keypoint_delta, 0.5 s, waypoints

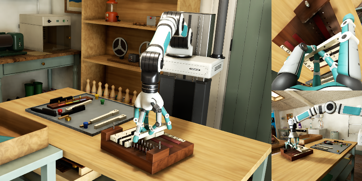R 69 459 1135, 2 100 0, -72 1 69, 7, tips 0 -13 145, 100 -32 140, 6 9 145, -6 9 145, -89 -29 145. Base. Camera 1358, 1 26 96, 100 -5 0

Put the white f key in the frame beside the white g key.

R501502499503499495496499502t500527479i500500500m490479485r509478484l500500500 B500500500
